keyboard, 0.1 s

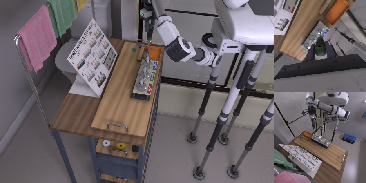R 80 767 1224, 0 100 0, 75 0 66, 31. Camera 1096, 1 72 69, 100 -2 0

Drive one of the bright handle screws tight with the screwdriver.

> d1 q11 x5
